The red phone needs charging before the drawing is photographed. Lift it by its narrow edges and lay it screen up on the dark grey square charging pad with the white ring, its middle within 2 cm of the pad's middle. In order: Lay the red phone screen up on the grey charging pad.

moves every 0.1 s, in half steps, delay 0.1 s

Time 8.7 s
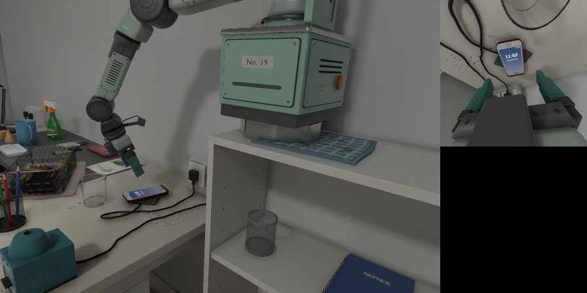C516 R435588472533592523443500582093e458465451

hold
R498500500
hold
R500500500
hold
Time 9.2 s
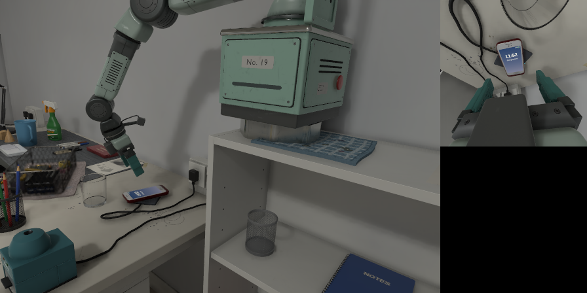C516 R435588472533592523443500582093e459465451

hold
hold
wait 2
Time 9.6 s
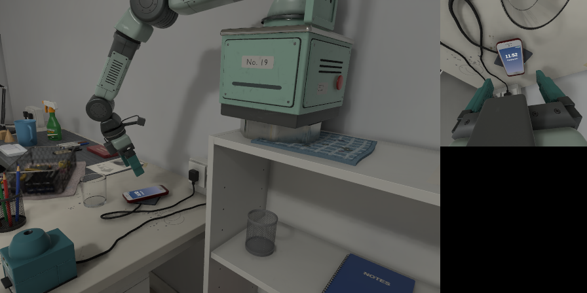C516 R435588472533592523443500582093e459465452

hold
hold
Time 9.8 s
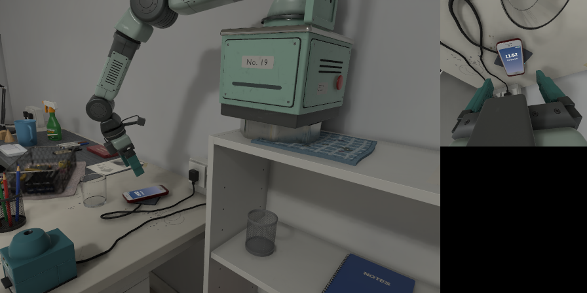C516 R435588472533592523443500582093e459465452

hold
hold
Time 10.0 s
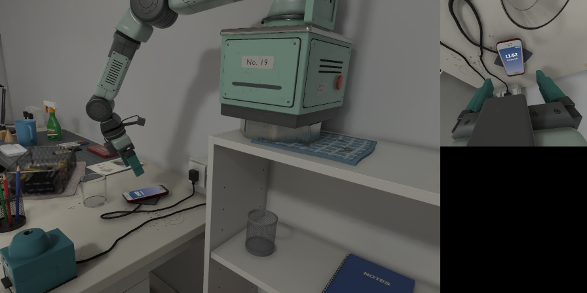C516 R435588472533592523443500582093e458465451

done
